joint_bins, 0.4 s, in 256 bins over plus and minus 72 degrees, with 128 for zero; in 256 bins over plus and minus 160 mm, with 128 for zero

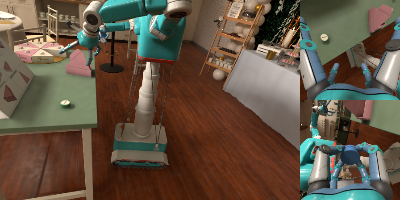R joints 25 59 -33 88 -37 78 -64, 390 -249 953, -17 97 -19, -48 -25 -84, 38, tips 0 -25 122, 26 0 122, 0 26 122, -26 0 122. L joints 24 118 -34 119 -46 46 -52, 375 412 1056, 31 -41 -86, 44 -74 52, 126, tips 0 98 106, 99 0 106, 0 -51 123, -51 0 123. Torso joints 471. Base. Camera 178 1215 1346, -14 -84 -52, -99 7 15

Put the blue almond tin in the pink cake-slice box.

130 108 128 122 137 118 132 47 128 128 128 128 128 128 128 128 128 128 128 128 142 92 139 130 104 141 134 255 128 128 128 128 128 128 128 128 128 128 128 128 128 128 128 128
